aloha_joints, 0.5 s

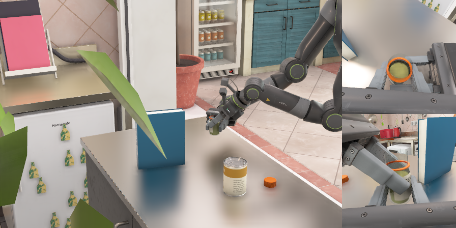R joints 34 -13 34 90 -60 66, 576 145 955, 22 97 -7, 98 -22 0, 38. L joints 9 -7 102 6 -67 -17, 578 140 974, 67 -21 -71, -31 -95 0, 39. Torso joints 878. Camera 446 2073 1728, 14 -93 -35, -99 -15 -1
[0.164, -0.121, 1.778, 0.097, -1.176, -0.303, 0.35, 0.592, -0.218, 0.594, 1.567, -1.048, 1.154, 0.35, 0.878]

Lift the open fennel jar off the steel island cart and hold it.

[0.165, -0.120, 1.777, 0.098, -1.177, -0.302, 0.61, 0.592, -0.220, 0.595, 1.565, -1.048, 1.156, 0.26, 0.879]
